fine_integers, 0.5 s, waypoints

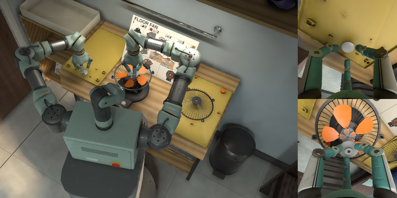R 462 -21 981, 0 0 -100, -18 -98 0, 36, tips 0 -23 146, 27 14 147, -23 11 147. L 530 298 829, 0 0 -100, 76 -65 0, 47, tips 0 32 146, 27 -16 146, -27 -16 147. Base. Camera -461 -213 2167, 54 6 -84, 18 -98 5
46165,-2062,98058,-31293,2772,75,3622,0,-2252,14602,2660,1411,14709,-2306,1136,14685,53049,29814,82907,-28485,-13187,32,4741,0,3188,14631,2743,-1591,14645,-2729,-1579,14689,0,0,0

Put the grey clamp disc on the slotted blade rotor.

48116,-1051,96290,-31296,2772,73,2131,0,-1419,14249,1240,654,14109,-924,548,14097,53052,29794,82914,-28478,-13183,24,4753,0,3210,14636,2735,-1543,14660,-2756,-1606,14698,1,-3,0
